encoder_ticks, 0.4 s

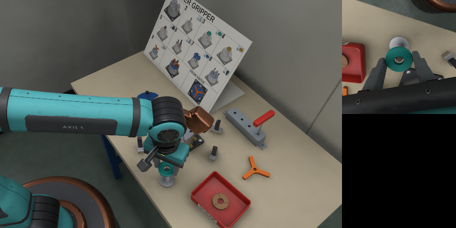R joints 19 -13 118 0 75 -58, 489 -146 88, 0 0 -100, -63 77 0, 48. Camera 324 -507 840, 27 55 -79, 90 -44 0
2262,1898,3390,2047,2903,1388,48

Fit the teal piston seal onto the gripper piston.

2262,1906,3423,2047,2862,1389,39
